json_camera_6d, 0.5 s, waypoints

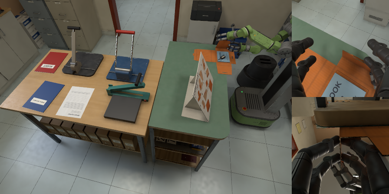R 798 -492 1623, -98 -17 11, -20 79 -58, 0, tips 18 -5 145, 18 6 145, -18 6 146, -18 -5 146. L 704 -546 1550, -32 -14 94, 94 -18 30, 92, tips 18 54 147, 18 -54 147, -18 -54 147, -18 54 147. Base. Camera 1075, -6 -60 -79
{"right": {"position": [0.798, -0.492, 1.623], "rotation": [-0.008, 0.590, 0.807, -0.204, 0.789, -0.579], "gripper": 0.000, "thumb": [0.018, -0.005, 0.145], "index": [0.018, 0.006, 0.145], "middle": [-0.018, 0.006, 0.146], "ring": [-0.018, -0.005, 0.146]}, "left": {"position": [0.704, -0.546, 1.550], "rotation": [-0.125, -0.974, -0.191, 0.938, -0.178, 0.298], "gripper": 0.092, "thumb": [0.018, 0.054, 0.147], "index": [0.018, -0.054, 0.147], "middle": [-0.018, -0.054, 0.147], "ring": [-0.018, 0.054, 0.147]}, "base": [0.000, 0.000, 0.000]}

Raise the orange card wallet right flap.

{"right": {"position": [0.797, -0.492, 1.623], "rotation": [-0.006, 0.592, 0.806, -0.205, 0.788, -0.580], "gripper": 0.000, "thumb": [0.018, 0.021, 0.127], "index": [0.018, -0.033, 0.115], "middle": [-0.018, -0.035, 0.114], "ring": [-0.018, 0.036, 0.114]}, "left": {"position": [0.701, -0.526, 1.551], "rotation": [-0.123, -0.974, -0.188, 0.938, -0.176, 0.298], "gripper": 0.093, "thumb": [0.018, 0.055, 0.147], "index": [0.018, -0.054, 0.146], "middle": [-0.018, -0.054, 0.146], "ring": [-0.018, 0.054, 0.147]}, "base": [0.000, 0.000, 0.000]}
